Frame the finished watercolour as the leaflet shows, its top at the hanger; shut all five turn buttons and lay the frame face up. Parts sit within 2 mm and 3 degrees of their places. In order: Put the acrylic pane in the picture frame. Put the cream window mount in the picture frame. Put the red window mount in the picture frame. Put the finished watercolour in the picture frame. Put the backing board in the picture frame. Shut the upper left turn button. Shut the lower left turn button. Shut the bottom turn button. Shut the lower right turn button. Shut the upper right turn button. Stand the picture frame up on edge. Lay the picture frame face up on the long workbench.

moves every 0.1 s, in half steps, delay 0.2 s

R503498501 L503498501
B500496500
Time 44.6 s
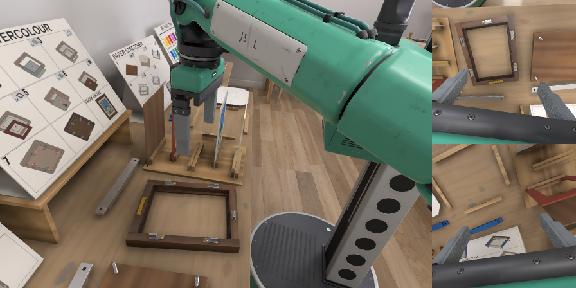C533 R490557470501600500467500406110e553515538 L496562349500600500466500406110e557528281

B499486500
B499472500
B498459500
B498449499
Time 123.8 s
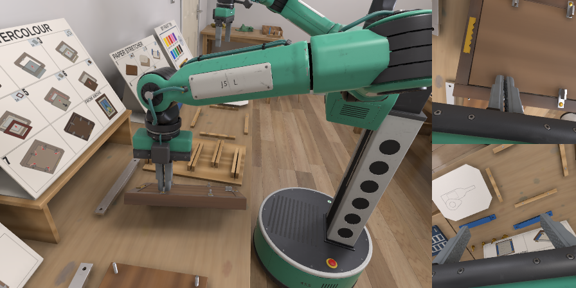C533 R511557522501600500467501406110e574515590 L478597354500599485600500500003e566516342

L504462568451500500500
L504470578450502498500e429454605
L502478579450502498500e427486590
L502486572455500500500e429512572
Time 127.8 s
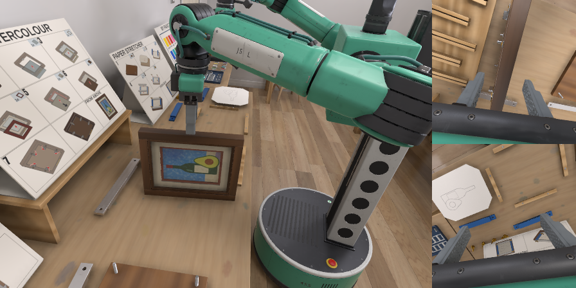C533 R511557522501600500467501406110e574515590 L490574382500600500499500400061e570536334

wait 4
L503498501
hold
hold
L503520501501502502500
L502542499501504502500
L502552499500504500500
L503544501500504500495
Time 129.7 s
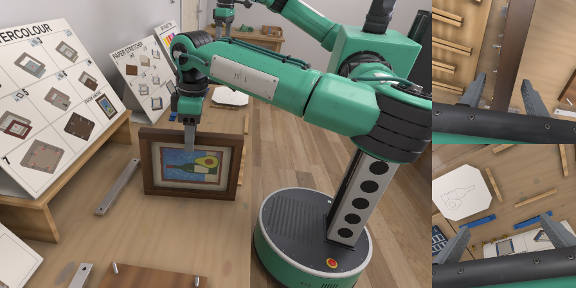C533 R511557522501600500467501406110e574515590 L490586381500600501496501400056e570542333

L504498502500500500467
hold
hold
hold
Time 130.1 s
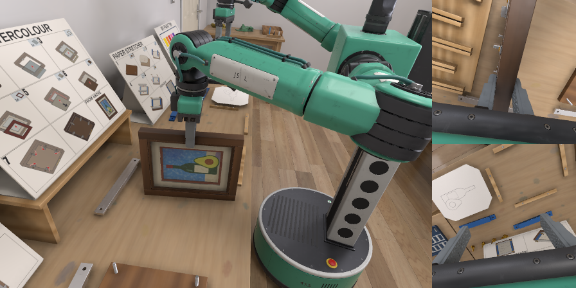C533 R511557522501600500467501406110e574515590 L490586381500600500496500400024e570541333

hold
L504484488496500500500
L503470470488498500500
L502474447477498500500
L503484430468498501500
L504498420465498501500
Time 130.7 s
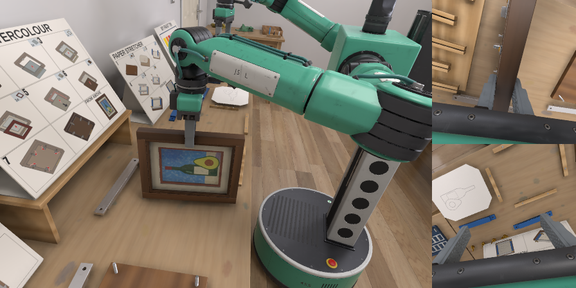C533 R511557522501600500467501406110e574515590 L490583377500600494497494400024e570541333

L503504418465498501500
L502510428468498501500
L504512441471498502500e497520499
L504516472477498500500
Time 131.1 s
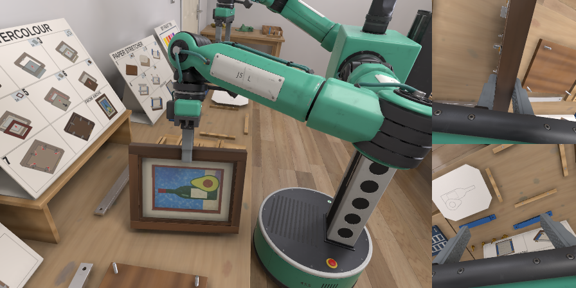C533 R511557522501600500467501406110e574515590 L489585359499595469499469405024e571544332

L504518500483500499500
L505514516484500501500
L505508523482500502500
L505506520484500501500
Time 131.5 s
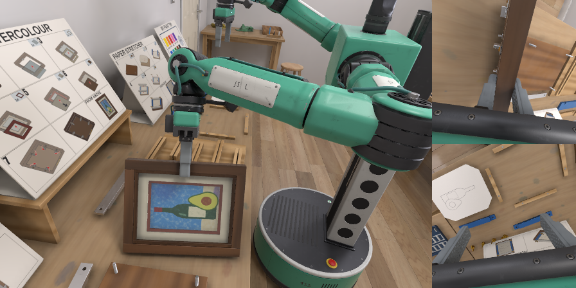C533 R511557522501600500467501406110e574515590 L489589355500589455500455411024e571544332

L504506514488500500540
L503504508494500499540
L504500502497500499540
L504496500500500500540
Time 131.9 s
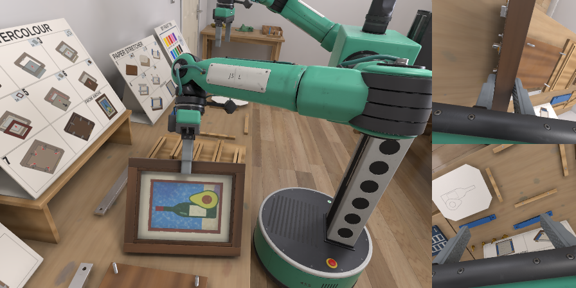C533 R511557522501600500467501406110e574515590 L489592359500584446500446416038e567534335

L504496500501500502539
hold
hold
hold
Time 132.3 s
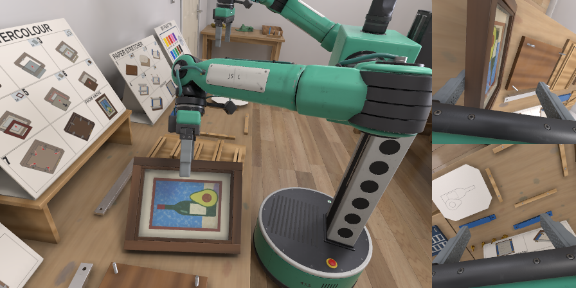C533 R511557522501600500467501406110e574515590 L490592359499584446500446416105e566534336

L502500503
L503512517
L503530531
L502546541
L504558545
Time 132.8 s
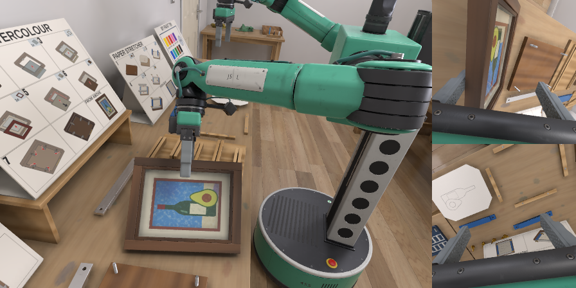C533 R511557522501600500467501406110e574515590 L490594361500584446500446416105e566533336

L503562543
L503560538
L503554531
L504548526
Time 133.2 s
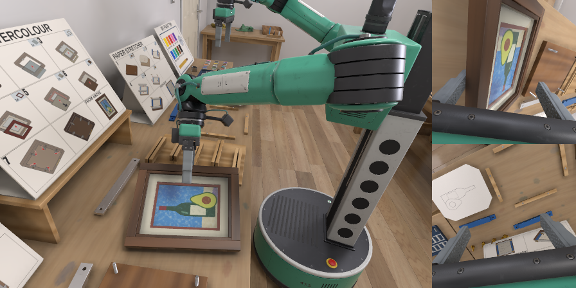C533 R511557522501600500467501406110e574515590 L489607370500584446500446416105e558528342

L503538520
L502528515
L502520511
L504514510
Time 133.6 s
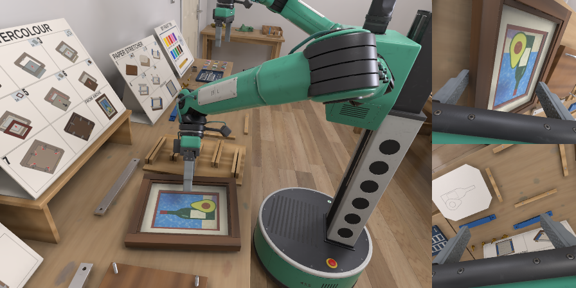C533 R511557522501600500467501406110e574515590 L490617375500584446500446416105e551527348

L504508510
L502502511
L501498513
L502496515
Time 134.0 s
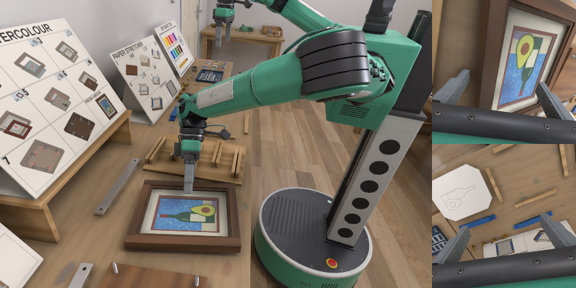C533 R511557522501600500467501406110e574515590 L490621377500584446500446416104e548527350

hold
hold
L503498501
hold
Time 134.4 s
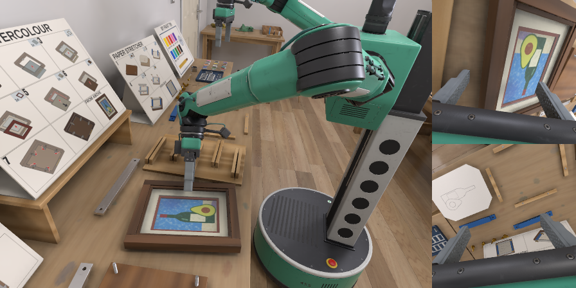C533 R511557522501600500467501406110e574515590 L490621379500584446500446416104e547526351

L502494503
L504474514
L504452526
L512428535507500500500e516486492
L521416534513500499500
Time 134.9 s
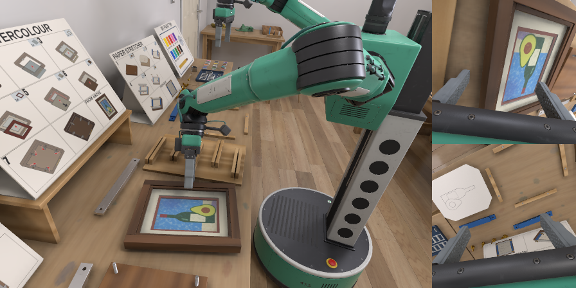C533 R511557522501600500467501406110e574515590 L490618381500584446500446416104e547526351

L530410526519500500500
L535408523522500501500
L538410519523500500500
L535416518523500500500
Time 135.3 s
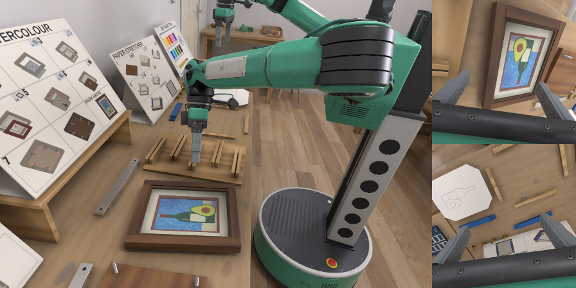C533 R511557522501600500467500406110e574515590 L495597387499591458500458409104e557525344

L530434514518498498500
L522450510513498499500
L513472506
L507490503502500499500
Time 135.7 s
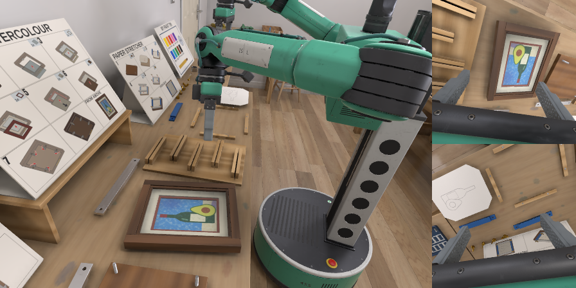C533 R511557522501600500467500406110e574515590 L501584390499595470500470405104e564529338

hold
hold
hold
hold
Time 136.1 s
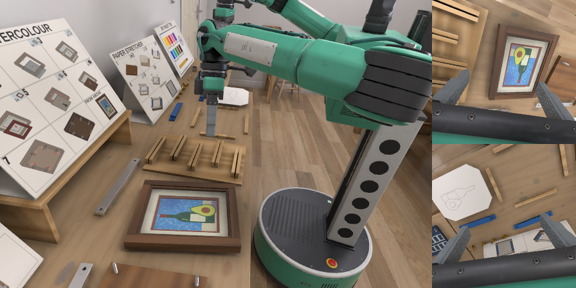C533 R511557522501600500467500406110e574515590 L502582391500596472500472404104e566530337

hold
hold
hold
hold
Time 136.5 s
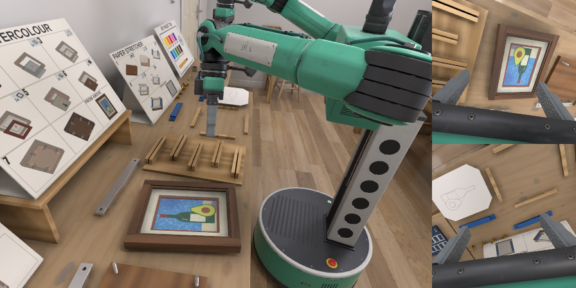C533 R511557522501600500467501406110e574515590 L502582390500596472500472404104e565529337

hold
hold
hold
hold
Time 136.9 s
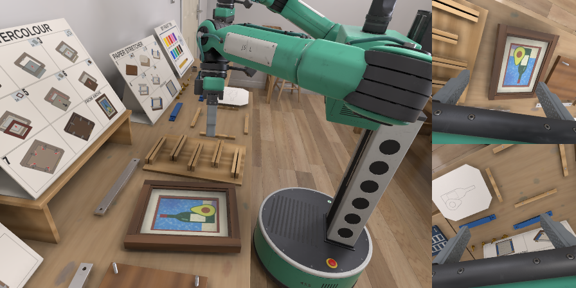C533 R511557522501600500467501406110e574515590 L502582390500596472500472404104e565529337

done
